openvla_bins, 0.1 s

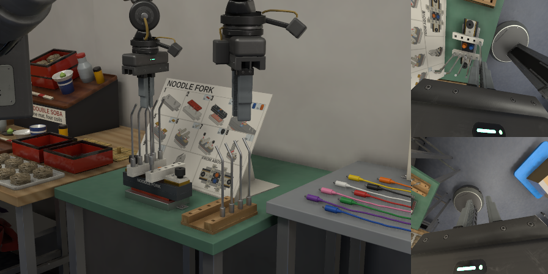R 58 -42 987, 0 97 24, 17 24 -96, 28. L -143 -84 1494, 0 97 24, -67 18 -72, 4. Base. Camera 549, 0 -97 -24

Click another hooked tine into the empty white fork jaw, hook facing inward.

128 128 128 128 128 128 65 129 129 129 128 128 128 1 128 128 128
